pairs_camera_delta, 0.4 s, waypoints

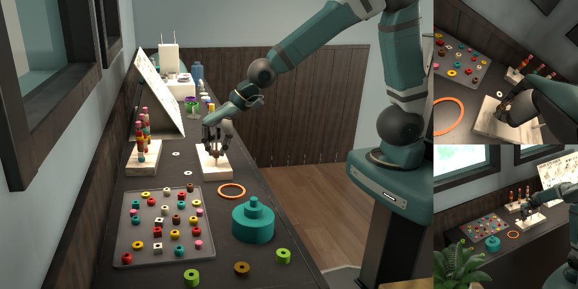R -1 18 936, -1 96 29, -99 -5 11, 5, tips 16 33 124, 16 60 125, 7 45 62. Base. Camera 454, 0 -92 -39

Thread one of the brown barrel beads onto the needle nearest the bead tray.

position x=+0 y=+0 z=+0 rotation rx=+0.0 ry=+0.0 rz=+0.1 grip=+7 thumb thumb_x=+0 thumb_y=-4 thumb_z=+0 index index_x=+0 index_y=+4 index_z=+0 middle middle_x=+0 middle_y=+0 middle_z=+0 | base forward=+0 left=+0 turn_left=+0.0
